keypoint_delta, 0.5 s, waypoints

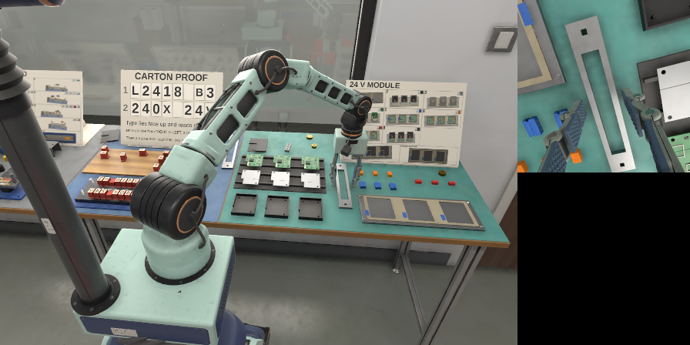R 275 722 940, 0 100 0, -99 0 11, 55. Base. Camera 746, -1 59 81, 100 2 0

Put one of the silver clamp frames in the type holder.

R500508500474500503526500497 B500500500
